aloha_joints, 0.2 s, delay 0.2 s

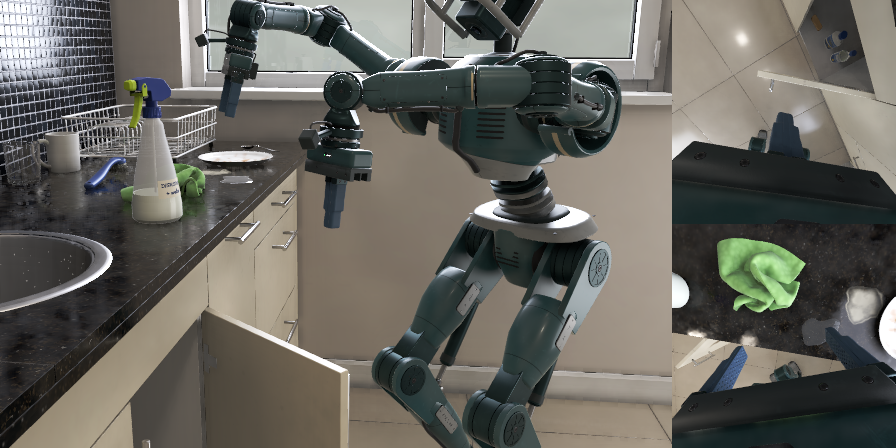R joints -19 123 29 97 111 -81 45, 457 -411 1035, 23 -10 -97, -39 -92 0, 110. L joints 102 23 -101 75 -82 82 -126, 567 109 897, 12 -2 -99, 5 -100 2, 0. Torso joints 282. Camera 1289 1034 1180, -60 -76 -24, -79 62 0
[1.782, 0.400, -1.762, 1.309, -1.435, 1.434, -2.196, 0.00, -0.333, 2.146, 0.498, 1.698, 1.945, -1.420, 0.789, 1.00, 0.282]

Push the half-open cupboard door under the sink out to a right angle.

[1.619, 0.373, -1.804, 1.128, -1.541, 1.254, -2.301, 0.00, -0.333, 2.135, 0.477, 1.696, 1.906, -1.394, 0.813, 1.00, 0.282]
